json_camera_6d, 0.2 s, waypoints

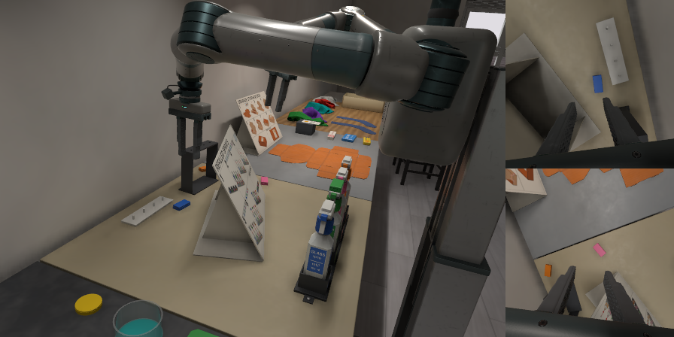R 79 -241 1311, -18 87 46, 62 47 -63, 51. L -203 -49 1092, -8 93 35, -87 -24 44, 48. Base. Camera 563, 9 -93 -36
{"right": {"position": [0.079, -0.241, 1.311], "rotation": [0.765, -0.171, 0.621, 0.617, 0.468, -0.632], "gripper": 0.051}, "left": {"position": [-0.203, -0.049, 1.092], "rotation": [-0.494, 0.273, -0.825, -0.866, -0.239, 0.440], "gripper": 0.048}, "base": [0.000, 0.000, 0.000]}

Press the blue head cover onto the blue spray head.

{"right": {"position": [0.079, -0.241, 1.311], "rotation": [0.765, -0.171, 0.621, 0.617, 0.469, -0.632], "gripper": 0.051}, "left": {"position": [-0.230, 0.032, 1.132], "rotation": [-0.500, 0.270, -0.823, -0.861, -0.254, 0.440], "gripper": 0.048}, "base": [0.000, 0.000, 0.000]}
